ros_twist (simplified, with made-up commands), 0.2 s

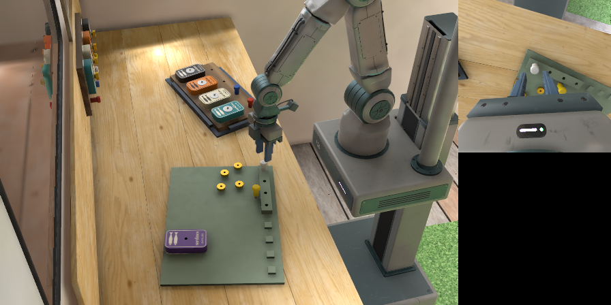R 386 13 91, 0 0 -100, -28 96 0, 34. Base. Camera 767 1180 1174, -17 -73 -66, -97 24 -1

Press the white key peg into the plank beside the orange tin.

twist: {linear: {x: 0.000, y: 0.000, z: -0.101}, angular: {x: 0.00, y: 0.00, z: 0.00}}
gripper: {position: 0.034}
cmd_vel: {linear: {x: 0.000, y: 0.000}, angular: {z: 0.00}}
